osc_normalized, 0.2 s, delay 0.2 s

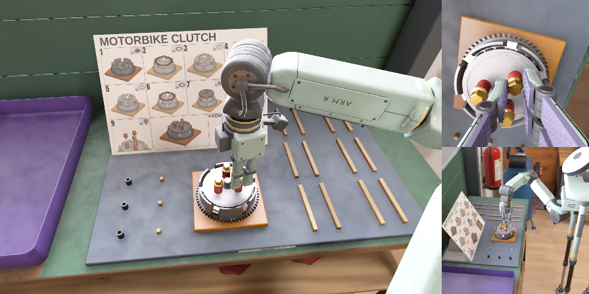R 595 105 117, 0 0 -100, -97 -22 0, 16. Camera 225 178 590, 69 -7 -72, -10 -100 0

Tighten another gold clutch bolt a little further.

[0.004, 0.001, 0.029, 0.000, 0.000, 0.000, 0.59]
